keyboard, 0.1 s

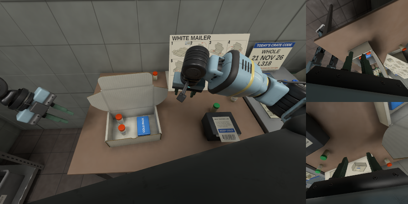R 137 420 377, 7 95 29, -97 0 22, 56. L -327 416 254, 52 85 9, 45 -35 82, 24. Base. Head -15 52. Camera 1368, 0 79 62, 100 0 0

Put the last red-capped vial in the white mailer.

B 17 -12 1.6
